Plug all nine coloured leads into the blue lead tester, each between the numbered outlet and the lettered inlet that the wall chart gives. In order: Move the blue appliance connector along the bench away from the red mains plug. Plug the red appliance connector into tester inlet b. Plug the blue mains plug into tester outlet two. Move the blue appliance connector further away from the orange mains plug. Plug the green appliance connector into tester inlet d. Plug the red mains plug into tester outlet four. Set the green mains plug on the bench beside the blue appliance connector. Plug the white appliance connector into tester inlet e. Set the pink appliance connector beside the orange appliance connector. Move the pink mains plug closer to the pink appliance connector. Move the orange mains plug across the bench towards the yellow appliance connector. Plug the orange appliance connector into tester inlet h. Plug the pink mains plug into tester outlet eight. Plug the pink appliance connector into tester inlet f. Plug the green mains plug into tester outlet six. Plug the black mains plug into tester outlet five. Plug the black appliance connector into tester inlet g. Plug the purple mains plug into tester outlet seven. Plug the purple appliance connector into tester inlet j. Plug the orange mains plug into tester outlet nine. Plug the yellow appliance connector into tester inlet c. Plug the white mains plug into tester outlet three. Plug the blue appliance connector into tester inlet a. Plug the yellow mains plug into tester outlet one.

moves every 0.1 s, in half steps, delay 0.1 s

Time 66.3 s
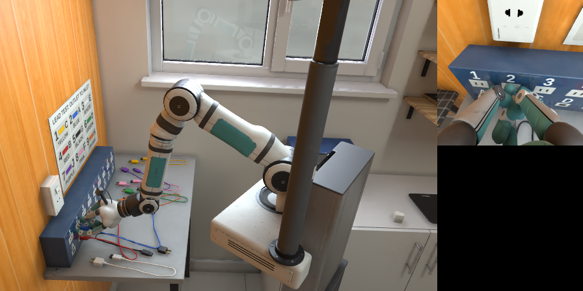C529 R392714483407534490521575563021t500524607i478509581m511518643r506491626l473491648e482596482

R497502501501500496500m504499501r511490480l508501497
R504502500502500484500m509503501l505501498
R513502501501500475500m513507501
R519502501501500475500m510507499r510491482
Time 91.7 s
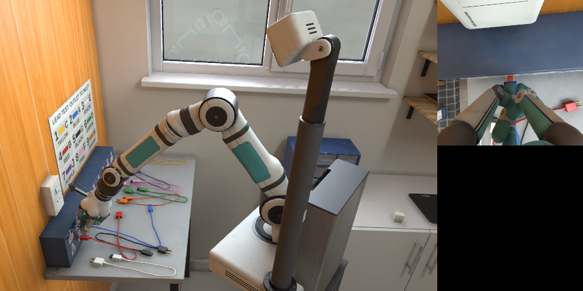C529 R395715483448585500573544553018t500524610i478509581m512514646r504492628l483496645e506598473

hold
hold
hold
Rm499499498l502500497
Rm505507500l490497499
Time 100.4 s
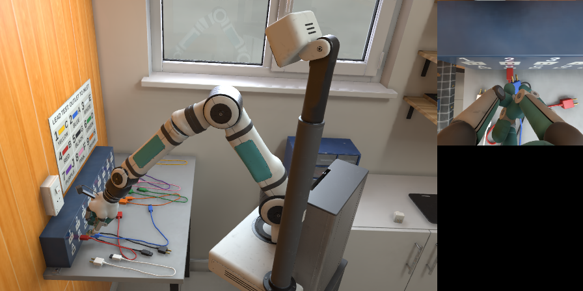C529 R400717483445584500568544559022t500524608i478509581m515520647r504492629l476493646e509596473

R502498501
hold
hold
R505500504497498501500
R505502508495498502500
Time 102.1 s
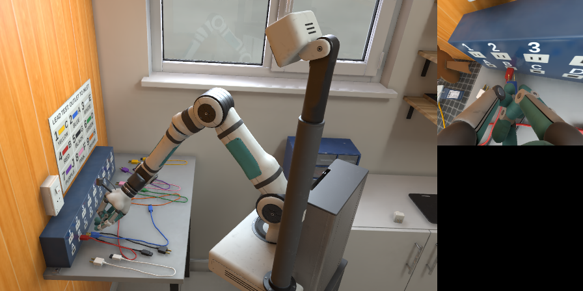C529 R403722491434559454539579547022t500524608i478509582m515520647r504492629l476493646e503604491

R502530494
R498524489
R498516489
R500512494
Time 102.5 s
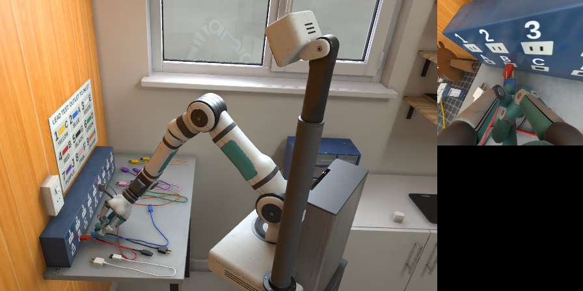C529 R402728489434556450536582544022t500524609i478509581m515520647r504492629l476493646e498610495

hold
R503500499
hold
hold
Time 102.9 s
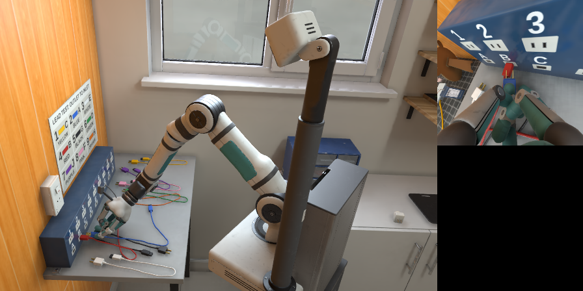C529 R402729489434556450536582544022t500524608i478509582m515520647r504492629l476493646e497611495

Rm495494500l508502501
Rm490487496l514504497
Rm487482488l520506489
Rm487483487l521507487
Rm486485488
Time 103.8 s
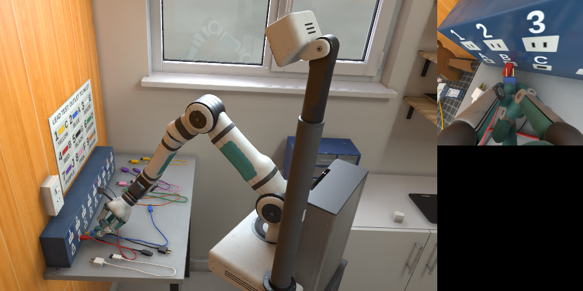C529 R402729489434556450536582544017t500524608i478509582m513511645r504493629l485491646e497611495

R510482506
R517468511501500498500
R520454510506500485500
R518446503515502472500
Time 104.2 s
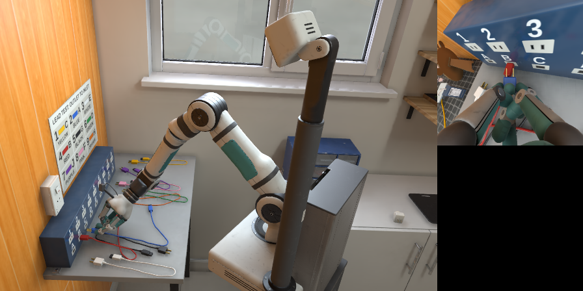C529 R404726490434557450537582544017t500524608i478509582m513511645r504493629l484491646e500609494

R516448493523506468500
R512456485529508470500
R515464478532512474500
R517470472531516480500
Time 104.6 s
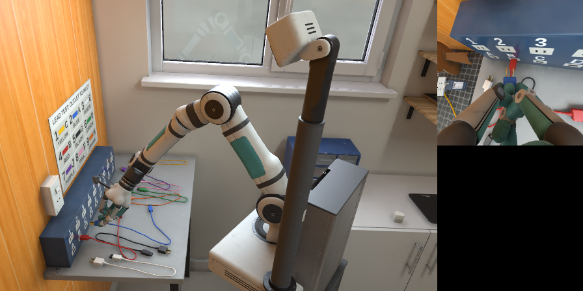C529 R407716489447576463555564554017t500524609i478509581m513511645r504492629l484491646e509598485

R513476473530516488500
R505482476529516496500
R491498484523516502500
R479512492516514504500
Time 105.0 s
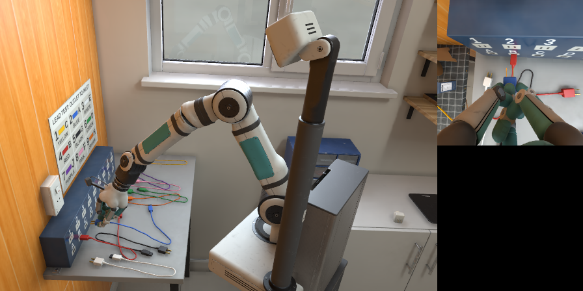C529 R409711484452587488567545559017t500524608i478509582m513511645r504493629l484491646e516592475

R481516499508508501500
R489510500504504501500
R497504501
hold
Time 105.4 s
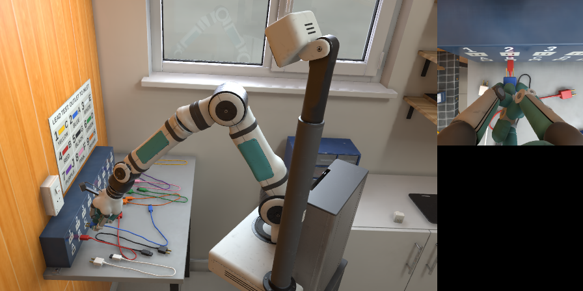C529 R405714483450587498570542558017t500524609i478509582m513511645r504493629l484491646e513594473

hold
R494498500501498503500
R483500500505498504500
R481502499
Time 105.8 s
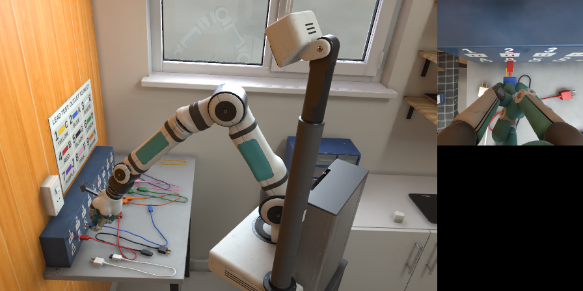C529 R404714483449586498570542558017t500524608i478509582m513511645r504493629l484491646e512594473

R485500501504500501500
R489498502
R493498502
R494498500
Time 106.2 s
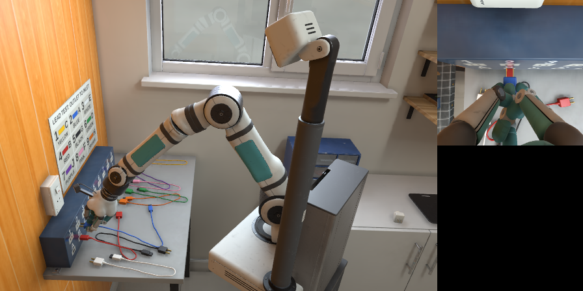C529 R400715483448586501569541560017t500524608i478509582m513511645r504493629l484491646e510595472

R492496499
R491498501
R493498502
hold
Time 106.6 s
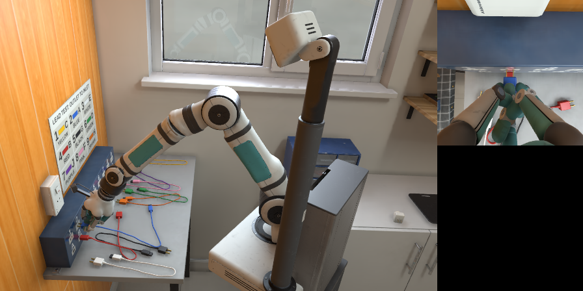C529 R397715483448586501569541560017t500524609i478509581m512511645r504492629l484492646e508596472

hold
hold
hold
hold
R497496501
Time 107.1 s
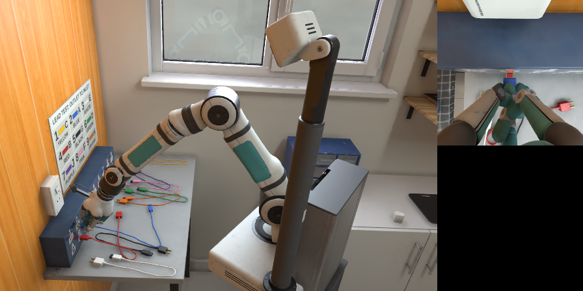C529 R397715483448586501569541560017t500524608i478509582m512512645r504493629l484492646e508597473

R494496500
R491496501
R491496501
R493498502
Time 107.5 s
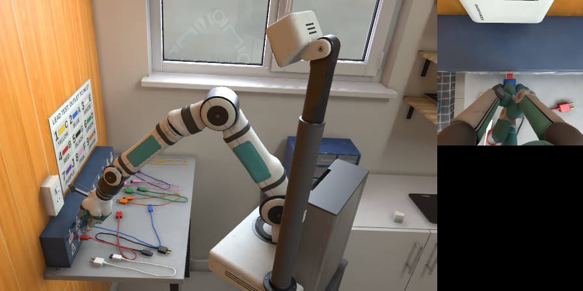C529 R396715483449586501569541560017t500524609i478509582m510514646r504492629l483494646e507597473

hold
R496498500
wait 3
Rm499499498l501501498
Rm506509499l490497499
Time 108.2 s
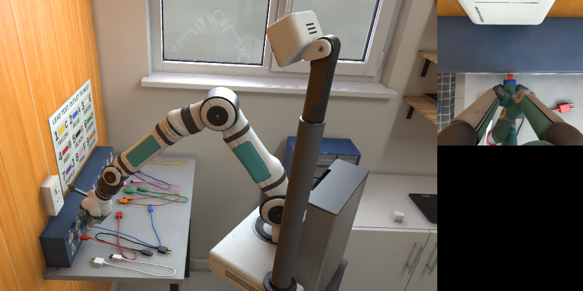C529 R396715483449586501569541560017t500524608i478509582m510515646r504492629l482495646e507597473

Rm507508499l490496499
Rm508508499l490495499
Rm502502501l498498501
Rm499498502l503501502
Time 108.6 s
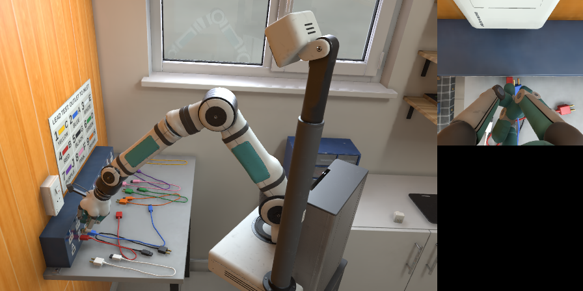C529 R394715483448586501569541560024t500524609i478509581m516522644r504492629l473492645e506598473

Rl505502502
Rm498497501
hold
hold
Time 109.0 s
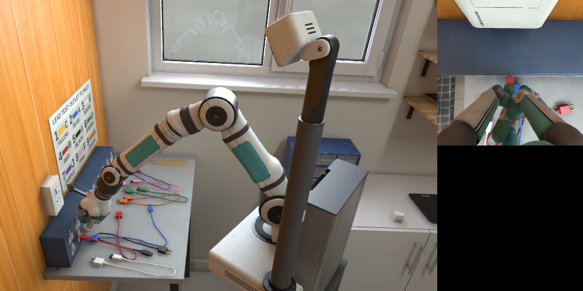C529 R395715483448586501569541560023t500524608i478509581m515521647r504492629l475492647e506597473

hold
R516500502499500502500
R530504501499500504500
R534508500498500506500
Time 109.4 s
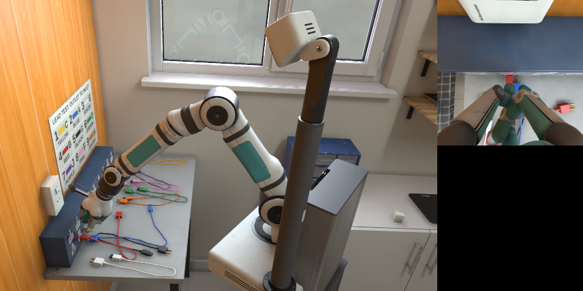C529 R397715483448585500568542560022t500524609i478509581m514520647r504492629l476493647e507597473

R532510502
R521506502499500502500
hold
hold
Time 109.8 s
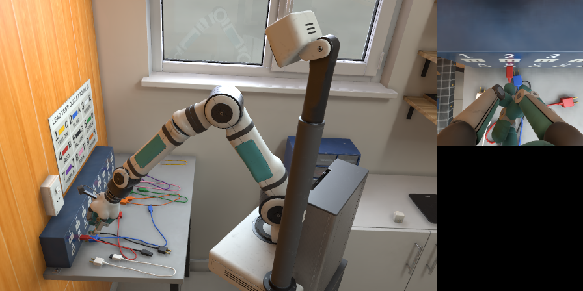C529 R402717483446584500567544559022t500524609i478509581m514520647r504492629l476493647e510595473

R502498501
Rm495493500l508502500
hold
hold
hold
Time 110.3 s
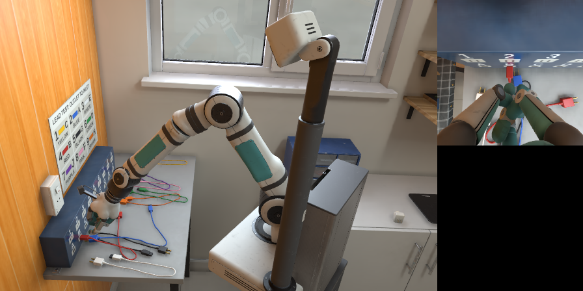C529 R401717483446584500568544559019t500524609i478509581m511516647r504492629l481494647e510595473

hold
hold
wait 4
R506508511500496500500
R508518523499490497500
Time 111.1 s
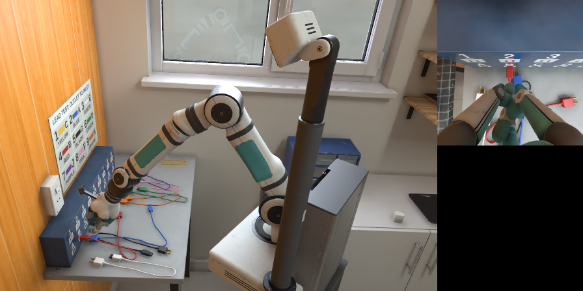C529 R401717483446584500568544559016t500524608i478509582m509513647r504493629l484495647e510595473

R511528532500482494500
R512536535500476494500
R510544523500480496500
R506546511501490498500
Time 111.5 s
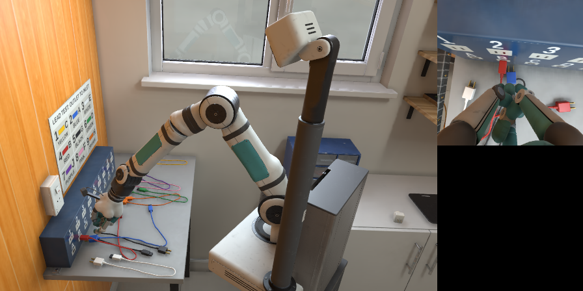C529 R403724489449586493561541567016t500524609i478509581m509513647r504492629l484495647e506598477

R504542500
R504534495
R503522497
R503514497
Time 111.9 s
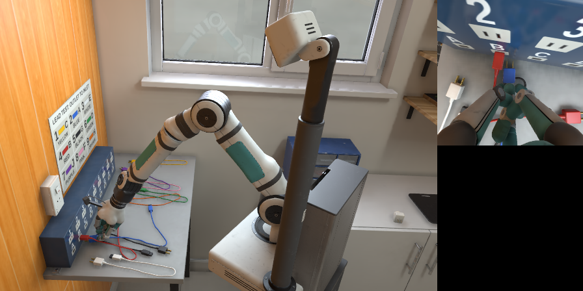C529 R404733490451587491559541570016t500524608i478509582m509513647r504493629l484495647e501603480

R503506499
hold
hold
hold
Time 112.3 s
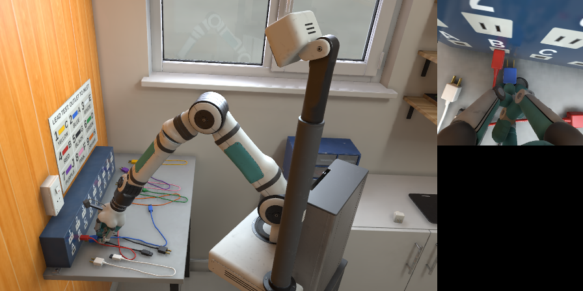C529 R404735490451587491559541570016t500524609i478509582m509513647r504493629l485494647e500604480

Rm492489496l512505496
hold
hold
Rl506502497
hold
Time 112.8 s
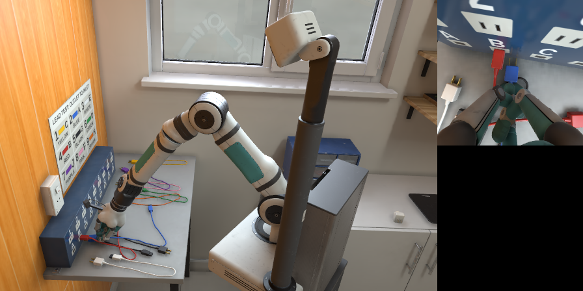C529 R404735490451587491559541570011t500524608i478509582m505506645r504493629l492497645e500604480

hold
Rl505503497
hold
hold
R503494503
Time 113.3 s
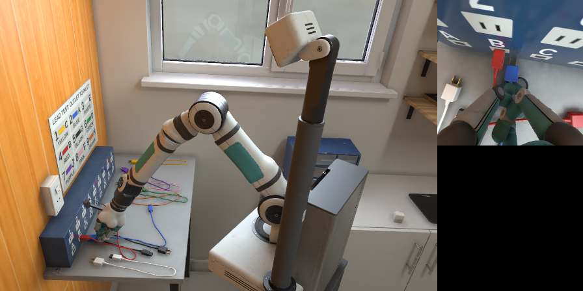C529 R404735490451587491559541570011t500524609i478509581m505506645r504492629l492496645e500604480

R505488508
R510486519500504500500
R514488529500508500500
R517492539500510500500
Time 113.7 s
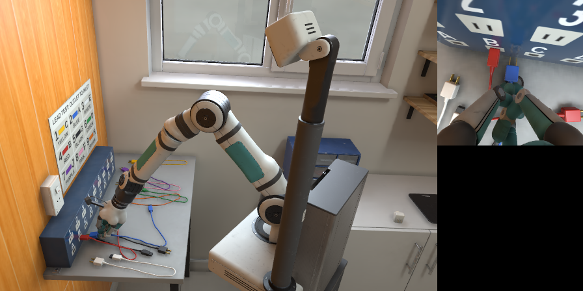C529 R405733493451587492560541569011t500524608i478509582m505506645r504493629l492496645e501603480

R519498544500512500500
R518502541500512500500
R516506536500510500500
R513510527500508500500
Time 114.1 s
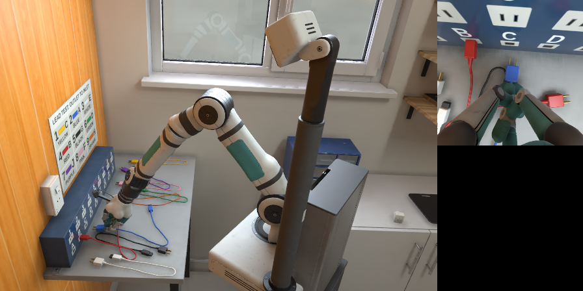C529 R408733502450587496566541563011t500524608i478509582m505506646r504493629l492496645e503602483

R510510519
R507506509
hold
hold
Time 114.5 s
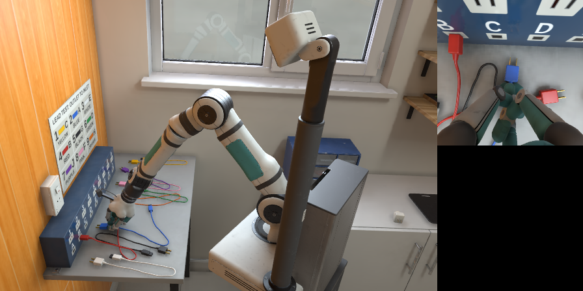C529 R410736505450587497568541562011t500524608i478509582m505506646r504493629l493496645e503603485

hold
hold
hold
R502496501
hold
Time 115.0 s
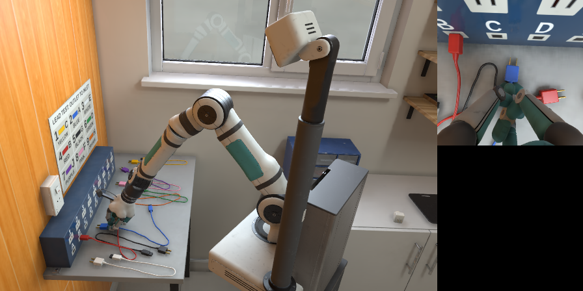C529 R410736505450587498567540562011t500524608i478509582m505506646r504493629l493496645e503603485

hold
Rm492492494
Rm489489490
Rm491491492
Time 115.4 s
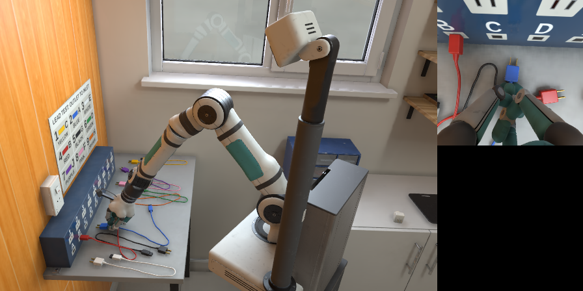C529 R410735505450587498567540562010t500524609i478509582m505505645r504492629l493496645e503603485

Rm495495496
Rm497497497
Rm503505501l496501500
Rm506509501l489499501
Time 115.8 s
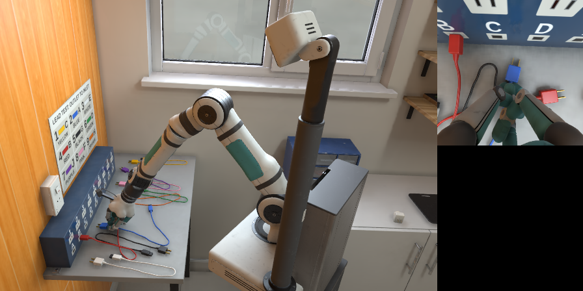C529 R410735505450587498567540562010t500524608i478509582m504505645r504493629l492496646e503603485

Rm506509501l489498501
Rm507510501l488497501
Rm506508502
Rm504506501
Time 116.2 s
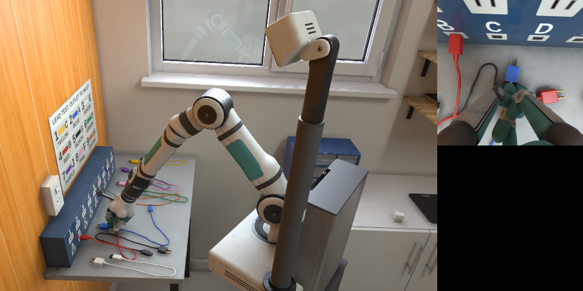C529 R410735505450587498567540562018t500524608i478509582m511515646r504493629l480494646e503603485

Rl498499500
hold
hold
hold
R496494500500502504500
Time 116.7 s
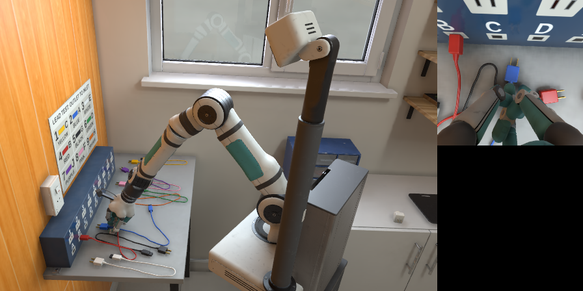C529 R410735505450587498567540562022t500524608i478509582m514520646r504493629l477493646e503603485

R489492500499502508500
R490490498500500511500
R489490502499500513500
R484494502500502511500
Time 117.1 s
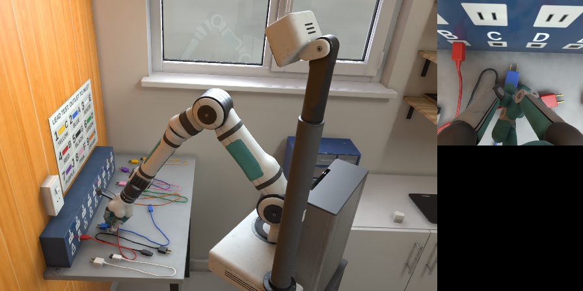C529 R407734505445584498565545561022t500524609i477509582m514520646r504492629l477493646e503603485

R481498504501502509500
R487504501
R496508500
R502506501
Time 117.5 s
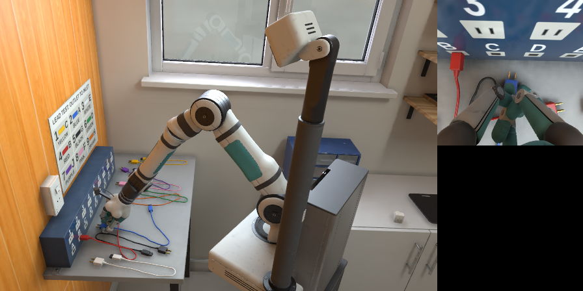C529 R404735505441581499564547561022t500524609i478509581m514520646r504492629l477493646e501604485

hold
hold
hold
Rm494491500l510503500
Rm488483490l520506490
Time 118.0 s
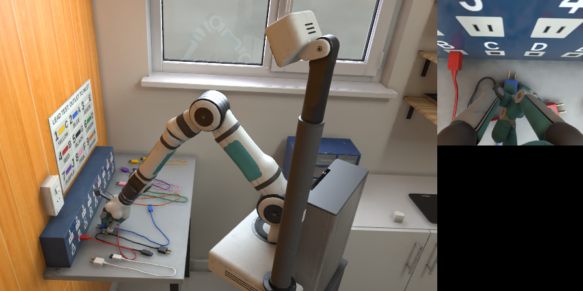C529 R404735506441581499564548561022t500524609i478509581m514519646r504492629l477493647e500605486

Rm487482488l521507488
Rm486484487l520508487
Rm483486487l519511487
Rm482487487l518513487
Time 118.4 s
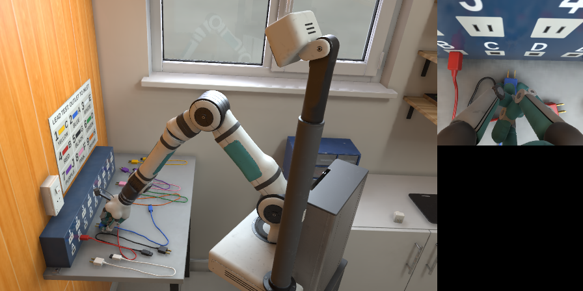C529 R404735506441581499564548561017t500524609i478509581m513511645r504492629l485492645e500605486

hold
hold
Rl519510487
hold
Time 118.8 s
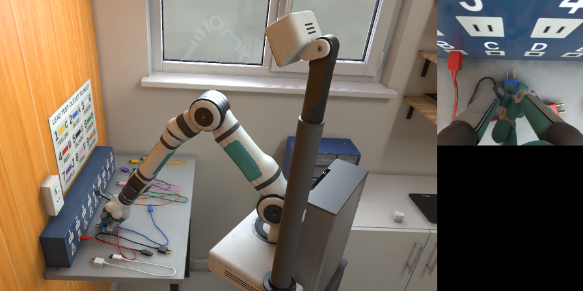C529 R404735506441581499564548561017t500524609i478509581m513512645r504492629l484494645e500605486

hold
R508482501
R513464499
R516446498
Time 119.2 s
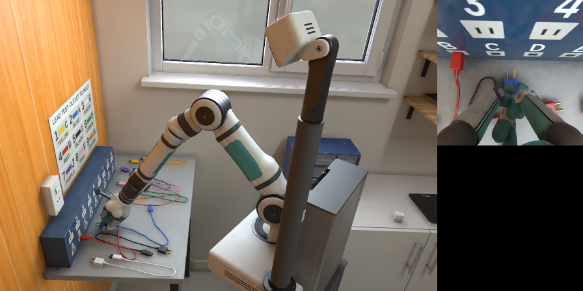C529 R404733506441581499564548561017t500524608i478509582m513512645r504493629l484494645e501604485

R515434495498500499500
R514428491496500499500
R512428481
R512438453496500499500
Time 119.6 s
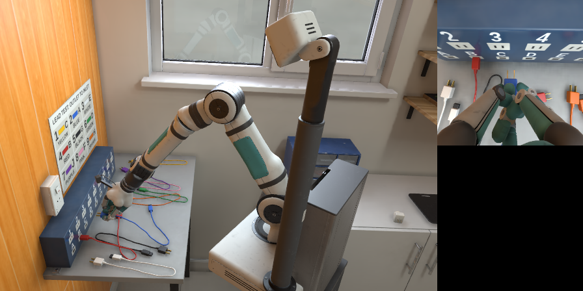C529 R407719504441581498564548560017t500524609i478509582m513512645r504493629l484494645e510596482

R514452424
R514474415496498499500
R507494421496498499500
R492512450
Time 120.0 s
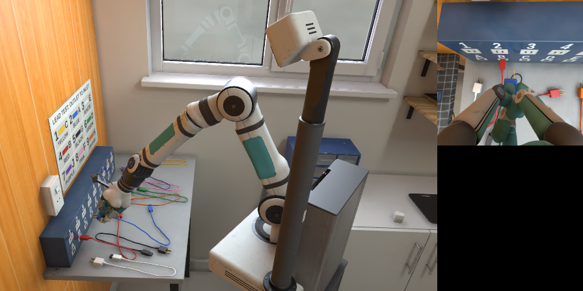C529 R409710488442581495564549559017t500524608i478509582m513511645r504493629l484494645e519591475

R478520481498500499500
R477518498
R487510501
R496502500
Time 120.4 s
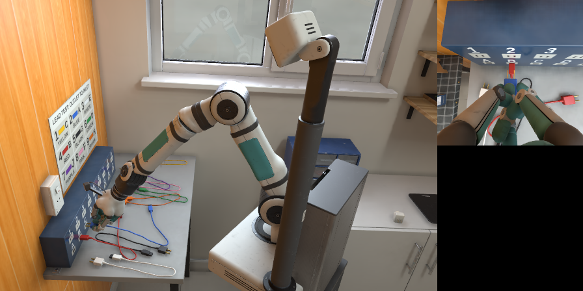C529 R404715483443582494564549559017t500524608i478509582m513511645r504493629l484494645e514593474

hold
hold
hold
R494498500499500502500
R485500501498500506500
